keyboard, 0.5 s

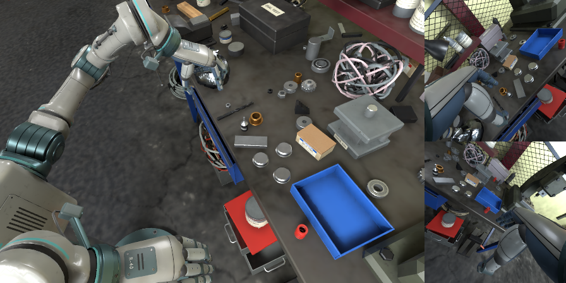R -130 441 64, 0 100 0, 97 0 25, 93, tips 15 -10 122, 21 103 119, 4 105 123, -13 105 119, -28 101 98. L -78 421 477, -1 100 0, -99 -1 -15, 65, tips 15 -8 122, 23 -86 123, 6 -89 123, -9 -31 78, -18 -32 70. Camera 683, -12 81 57, 99 14 0

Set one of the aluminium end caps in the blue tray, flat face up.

L> d80 f73 s46 e7 thumb 0 -1 0 index 1 0 0
